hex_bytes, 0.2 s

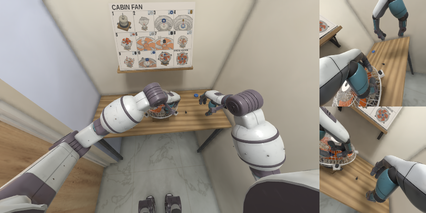R 273 503 395, 0 99 13, -10 -13 99, 58, tips 22 19 153, 34 97 155, 9 97 155. L 77 539 413, 3 100 7, -65 7 -76, 10, tips 24 -37 133, 26 -81 136, 9 -54 93. Base. Head -5 51. Camera 732, 0 78 63, 100 0 0

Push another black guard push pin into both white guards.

80080080080080080083680080080080080080080080080063783C7218617DE802E89800800800800800800800800800800800800800800
